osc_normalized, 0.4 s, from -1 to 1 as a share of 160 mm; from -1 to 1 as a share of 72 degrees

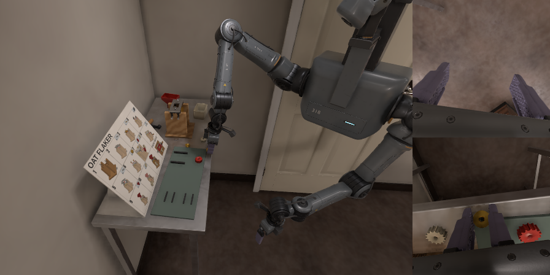R 386 -420 874, 6 -13 -99, 77 64 -4, 25. L 461 -9 655, 2 -4 -100, -95 30 -3, 94. Base. Camera 1025 130 1623, -58 -52 -63, -67 74 0

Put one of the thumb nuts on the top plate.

[-0.056, -0.022, 0.435, -0.001, -0.054, -0.181, 0.75, 0.000, 0.000, 0.000, 0.000, 0.000, 0.000, -1.00, 0.000, 0.000, 0.000]
